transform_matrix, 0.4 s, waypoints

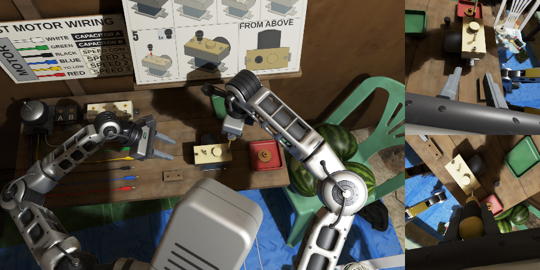R 485 -44 1015, 0 2 -100, 100 -9 0, 29. L 441 132 888, 9 -73 -68, -99 -13 0, 40. Base. Camera 77 -43 1860, 40 8 -91, 20 -98 0
right matrix: 0.093 0.996 -0.001 0.485 0.996 -0.092 0.020 -0.044 0.020 -0.002 -1.000 1.015; gripper: 0.029
left matrix: 0.085 -0.992 0.095 0.441 -0.674 -0.127 -0.727 0.132 0.734 -0.002 -0.680 0.888; gripper: 0.040
base: 0.000 0.000 0.000

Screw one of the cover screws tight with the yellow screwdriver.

right matrix: -0.763 0.646 -0.017 0.486 0.646 0.764 0.011 -0.042 0.020 -0.002 -1.000 1.015; gripper: 0.019
left matrix: 0.090 -0.991 0.095 0.442 -0.677 -0.131 -0.724 0.132 0.730 0.001 -0.683 0.888
